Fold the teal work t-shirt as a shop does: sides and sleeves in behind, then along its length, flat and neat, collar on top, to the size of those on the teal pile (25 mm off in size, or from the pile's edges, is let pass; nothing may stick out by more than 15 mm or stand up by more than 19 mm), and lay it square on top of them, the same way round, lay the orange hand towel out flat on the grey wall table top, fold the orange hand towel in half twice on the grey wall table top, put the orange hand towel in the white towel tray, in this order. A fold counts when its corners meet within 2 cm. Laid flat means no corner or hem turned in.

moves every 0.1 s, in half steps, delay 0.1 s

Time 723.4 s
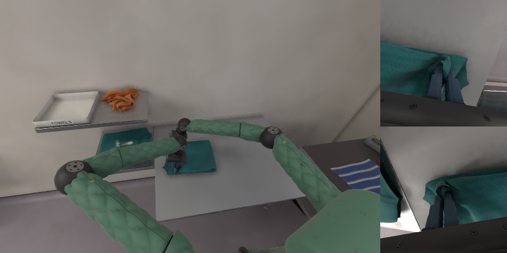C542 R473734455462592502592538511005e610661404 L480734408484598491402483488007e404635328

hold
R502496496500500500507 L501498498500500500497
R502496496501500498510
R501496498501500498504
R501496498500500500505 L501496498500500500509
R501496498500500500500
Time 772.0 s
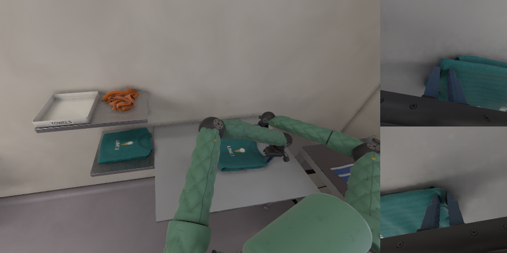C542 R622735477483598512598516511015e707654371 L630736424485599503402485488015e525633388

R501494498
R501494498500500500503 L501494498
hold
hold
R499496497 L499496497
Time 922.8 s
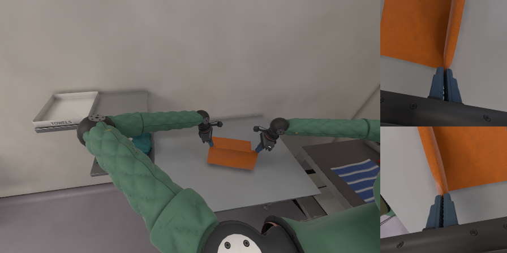C542 R602698418476597505517499598004e732622373 L538698428535594496483502402004e424604355

R513504557491500500500e481500517 L511502556492500503500
R512514554493500501500e478502518 L509510555493500501500
R510520553495500502500 L511520552495500502500
R510528549495500502500 L508530548495500502500
R510528549496502500500 L508528548495500502500
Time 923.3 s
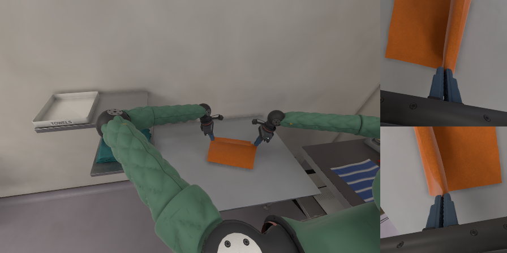C542 R605703433475597498517506598004e729623376 L541702443533594489482495402004e436607365

R509532546496500500500 L509530546495500502500
R508536544494500499500 L507534545495500502500
R508536544494500499500 L508536544496500500500
R509540542496500500500 L507540541496500500500
R508542539495500502500 L507542541495500502500
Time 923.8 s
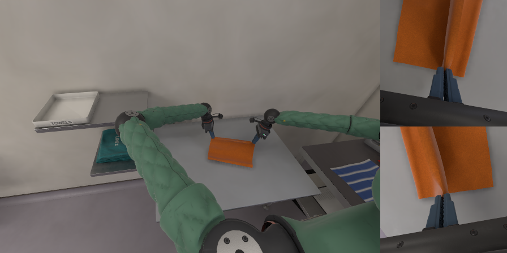C542 R608713445474596493517512598004e723628379 L543712455533593484482490402004e447615373

R507544537495500502500 L506542538495500502500e567540536
R507544537496500500500 L505542536496500503500
R508546535496500500500 L505544536496500503500
R508544535 L506544534
R507536532498500499500e456522523 L505536531497500501500
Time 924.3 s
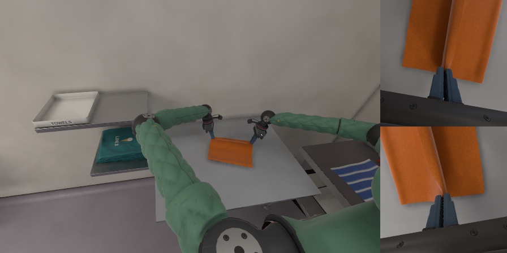C542 R610726456473596488517517597004e717635382 L546724466532593480482485403004e460624379

R503530526498500499500 L503530526
R502522519 L501522521
R502514510 L501516512500500500500
R500504504500500500500
hold
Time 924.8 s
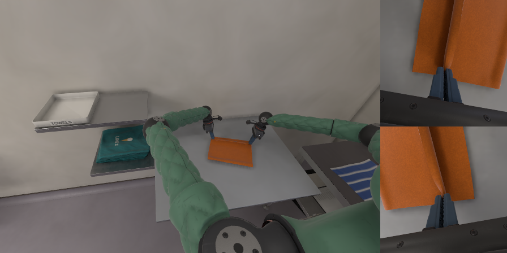C542 R611732461473595487517518597004e713637384 L547731471532592479482484403004e467629381

hold
hold
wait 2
R498496499
L496496498
hold
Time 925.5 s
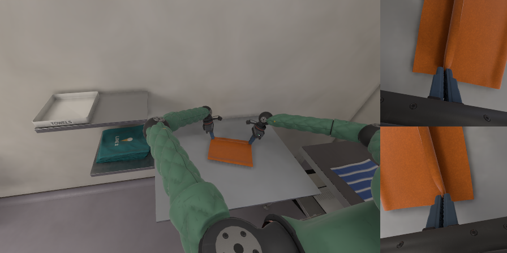C542 R611732461473595487517518597004e713637384 L547730471532592479482484403004e467629381

hold
R499496497
hold
R500498500 L497500501
R502502505 L497504505
R503506512503500499500 L499508511502500501500
R505512518 L500514518
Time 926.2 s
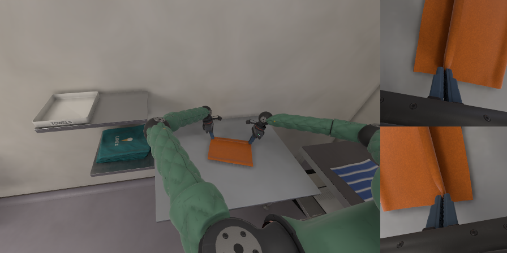C542 R611732462473595487517518597004e712637384 L546731472532592479482484403004e468630382

R508514521503500499500 L501516521503500499500
R509514524503500499500 L501518521504498500500e551528513
R506512520504500497500 L500516518e551524513
R504510515504500497500 L498512514
R504506506 L496506509502500501500
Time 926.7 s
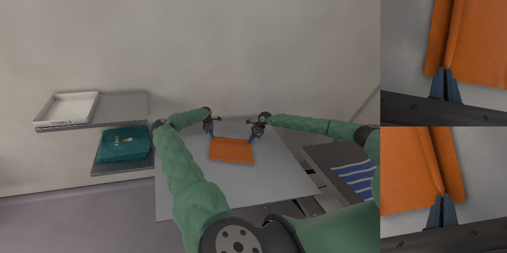C542 R613737468473596490517515597004e709639386 L548736477532593481483486402004e475634384

R502500501
R501498498
hold
hold
R501498498501500498510 L496496498502500501510
R501498498503500499507 L496496498503500499507
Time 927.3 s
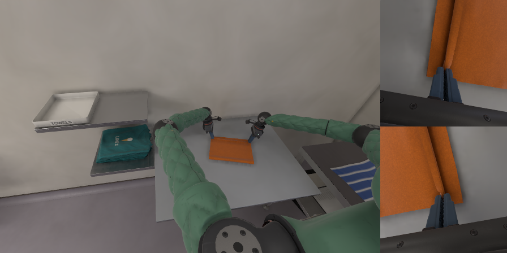C542 R613737469473596490517514597004e709639386 L548737478532593482483487402004e475634384

R501496498 L496496500504500500500
R501496498505500498512 L497496501504500500507
R499494502505500498500 L501494503504500500500
R501496503505500498514 L501494503505500498514
R499496506505500498500 L501494507507500499500
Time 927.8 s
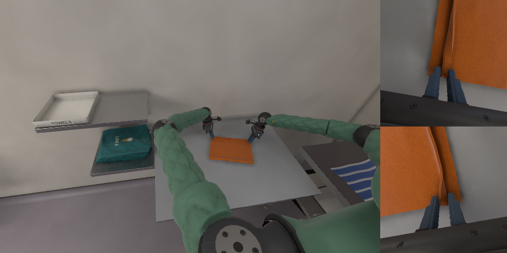C542 R613737470474596494517511598025e709639385 L548737479533593485483491402025e474634383

R499496511507500499504 L498496513509500500503
R501494521510500498500 L500496518509500500500
R504494524510500498500 L502494523510500498500
R503492526510500498500 L506492525510500498500
R504490524509500500503 L502490523507500499503
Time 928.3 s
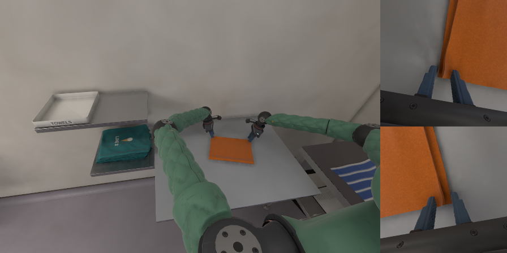C542 R614737475476597501517503598029e709638386 L548736485534594493483498402028e475634384

R501480516 L502482514505500498500
R501472507503500499500 L500472504
R497468501 L498468499e524496511
R499468497501500498503 L498468499500500500504
R499470497 L498468499
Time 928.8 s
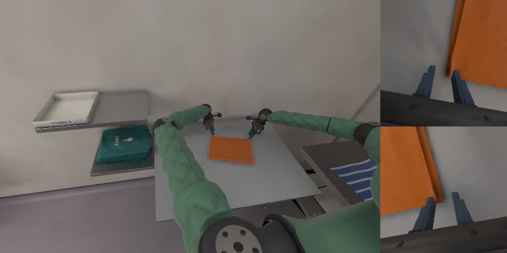C542 R615731478476597504517500598035e710636386 L549731488535594495483501402035e475631384

R498470499 L499470497
R496476498 L499474497
R499480497 L499482497
R499488497 L496488498
hold
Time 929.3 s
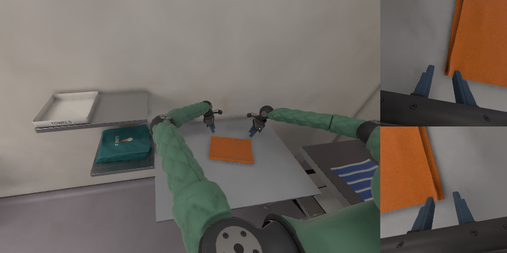C542 R615726478476597504517500598035e711633386 L549726488535594494483501402035e473628384

hold
hold
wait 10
R497494496500504500500 L494492490504504502500
R495490497500510500500 L486488482505510503500
R493486497498514499500 L478484472508514502500
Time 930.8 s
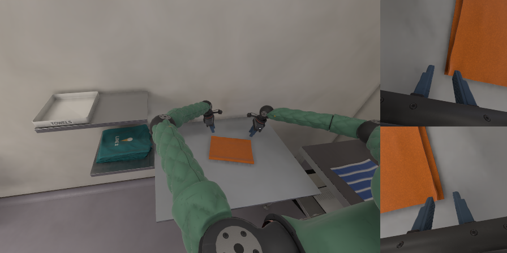C542 R615726478476597504519501598035e711633386 L548725487534594495481502402035e470627384

R488486497498518499503 L474480466510520502500
R484484497499522497500 L466476460512524503500
R480482495497526496500 L464474454514530504503e465484486
R476482495497528496500 L463476452515532505500
R474484494497528496500e467498518 L469476454515530505500
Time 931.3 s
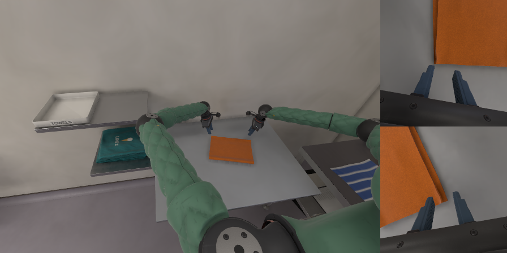C542 R611723478479598506538502593035e709631388 L540721477530595498460511409038e456620378

R471484495498528499500e463498522 L470478455515530505500
R471486495498528499500 L472480456515530505500
R468490494497528496500 L475484455515532505500
R466488493497528496500 L479484459513530506500
R463488494497528496500 L484488459513530506500
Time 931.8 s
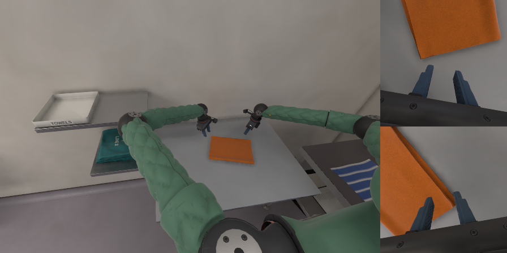C542 R604720477483598509560503580038e704629391 L533716466526596505436521426038e443615370

R463492494499530497503 L488490461515532505503e482494487
R461494493498528499500 L491492463515532505500
R461494493496528498500 L498492468515530505500
R458494496499532497500 L501496465513530506500
R453498496502532496500 L503500466509528509500
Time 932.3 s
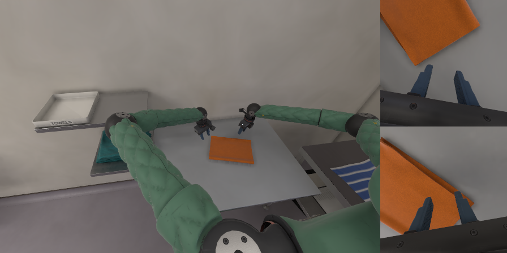C542 R593719476487599510579504561041e696629395 L531715457523597511417526450041e436611365

R451500497503532495500 L505500467507528508500
R445500499501534494500 L506502468507528508500
R440500500503536495503 L505504467509528509503e506498505
R436500501503534495500 L508506469509528509500
R431502501503534495500 L510506469509528509500
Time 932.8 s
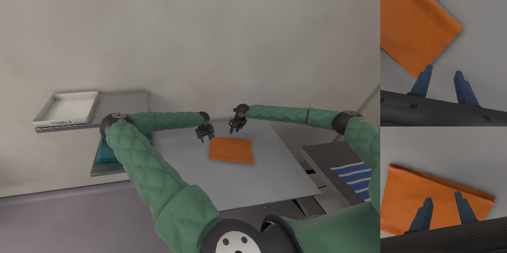C542 R579720476496599515594499533044e681630400 L532716449519597513406522475041e435609364

R430504502503534495500 L514508471508526511500
R425504504502534496500 L515510472508526511500
R425504504502532496500e390514517 L518512475507526508500
R428506503503530495500 L519514478507526508500
R429504504503530495503 L520514481507524508500
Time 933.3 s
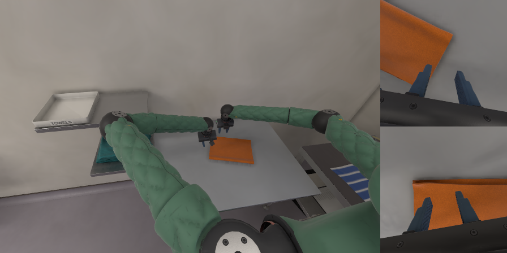C542 R559722478505599515600494504044e659632405 L535720443515597517401515500044e436609365

R439506502502526496500 L519514483506520507503
R448504502503520499500 L518510484506516505500
R462502502503514499500 L516506490505512504500
R476500500501510498500 L512504493503508504500e521504517
R487498498501506498500 L509502495e515504511
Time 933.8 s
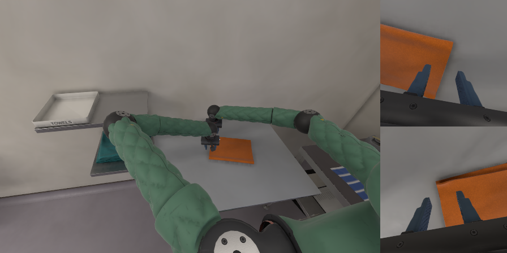C542 R545724479511598515598492484047e643634405 L539723439513597519402510516047e439609367

L504498497500502500500
hold
hold
hold
hold
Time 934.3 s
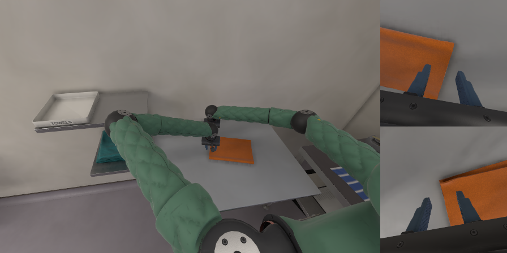C542 R544724479512598515598491483047e642634405 L539724439513597519402510517047e438609367

R504498497 L505498498
R505496498
R505496498
L504496497
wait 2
R503504499 L501504498
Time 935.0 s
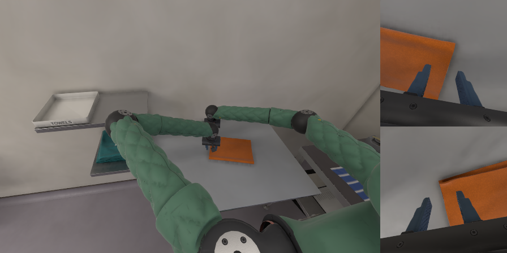C542 R544724479512598515598491483047e642634405 L540724439513597519402510517047e439610368

R503510499500500500497 L499510497500498500497
R503518499500498500500 L500520496
R502526501 L498526495
R502536501500496500500 L498536495501498498500
R502540501501496498500 L496540494501496498500e513532506
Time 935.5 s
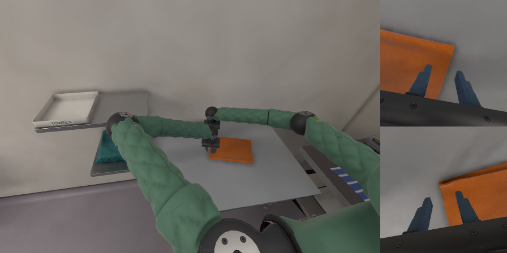C542 R544729480512598515598491484044e640638404 L539729439513597519402510516044e439614367

R502534501 L496536494
R502528501501498498500 L499528497500498500500
R504520502 L500522496500498500500
R503514499500498500500 L500514496
L502506496
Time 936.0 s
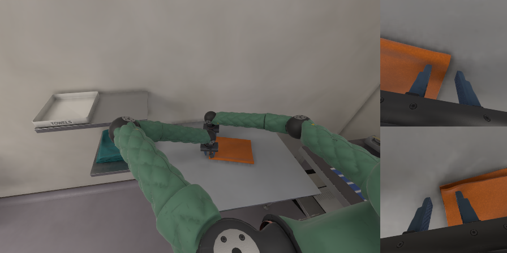C542 R544738481513598515598489486044e637642403 L538738438514597520402511514044e440618367

R502500496
hold
hold
R503500499 L501500498
R503504499 L501506498
R503506499 L501508498
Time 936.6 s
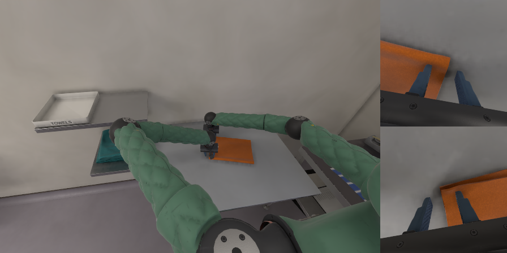C542 R544739481513598515599489486044e636642403 L538739438514597520402511514044e440619367

R501504498 L501504498
L501500498
hold
hold
R504500497 L502500496500498500500
R504502497500500500493 L502500496500498500493
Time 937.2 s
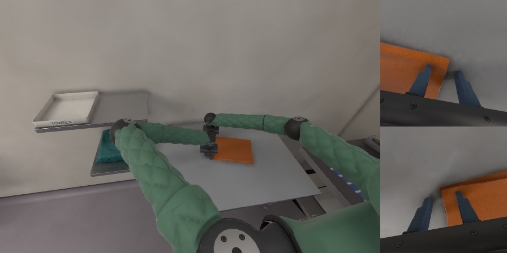C542 R544740481513598515598489486044e636643402 L538740438514597520402511514044e440620367

R505500498 L504500497501500498500
R506498496499500497493 L505498498501502498488
R508500497 L508498497499500497500
R508500497499500497495 L508498497499500497495
R510498498500500496500 L508500497499500497500
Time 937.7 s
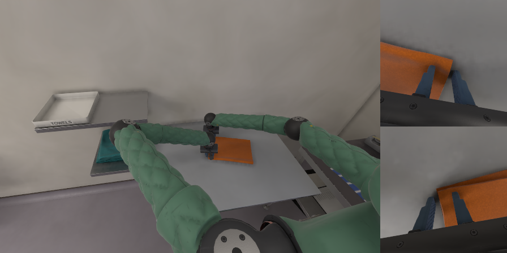C542 R545741480515598515598487486027e635643403 L539740438516597519402514513027e440621367

R508498497500500496496 L508498497500500496495
R508498497500500496500 L508498497500500496500
R510498498500500496494 L508500497500500496495
R510498498499500493500 L508498497499500493500
R510500498500500491494 L508498497500500491493e505510503
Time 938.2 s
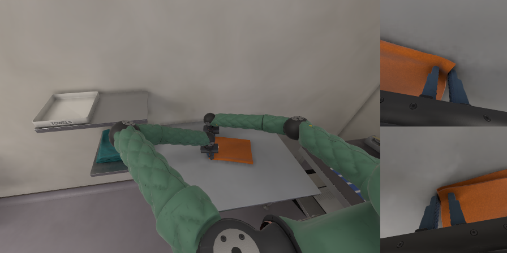C542 R547740480519597514598483487018e634642403 L541740438520596519402518513019e439622366

R508498497498500490500 L507498499499500488500
R510498498499500488496 L508498497499500488496
R510500498498500486500 L506500496497500488500
R510500498498500486497 L509500495498500486500
R506498496500500491500
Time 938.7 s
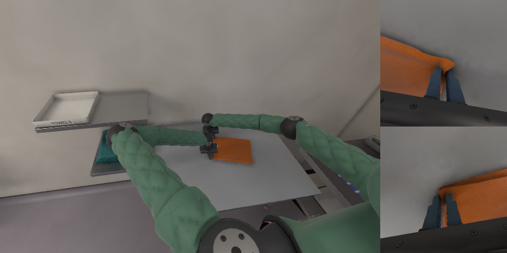C542 R548740480529595513595472487009e628641402 L542740438530594517405528513011e436624364

R505500498 L504498495500502496497
hold
L504500497500500500495
L502500496500500500495
hold
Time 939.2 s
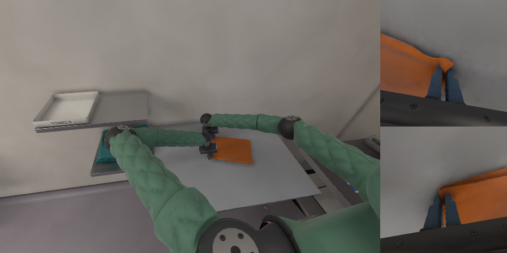C542 R548740480532594513594470487009e627641402 L542740438534593517406532513008e436625363

hold
hold
hold
R504500497500500500500
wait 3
L502498496501500503500
hold
